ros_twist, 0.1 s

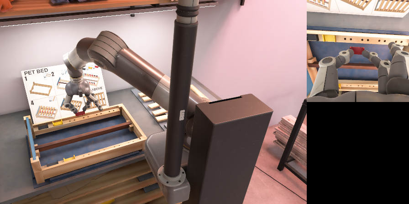R 590 364 140, 12 1 -99, 10 -100 0, 23, tips 0 -24 175, 30 95 176, 0 23 177, -30 98 175. Base. Camera -590 444 919, 78 -32 -54, -36 -93 3

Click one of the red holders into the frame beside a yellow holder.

twist: {linear: {x: 0.047, y: 0.124, z: -0.027}, angular: {x: 0.00, y: 0.00, z: 0.00}}
gripper: {position: 0.009}
thumb: {thumb_x: 0.000, thumb_y: 0.000, thumb_z: 0.000}
index: {index_x: 0.000, index_y: 0.000, index_z: 0.000}
middle: {middle_x: 0.000, middle_y: 0.000, middle_z: 0.000}
ring: {ring_x: 0.000, ring_y: 0.000, ring_z: 0.000}
cmd_vel: {linear: {x: 0.000, y: 0.000}, angular: {z: 0.00}}
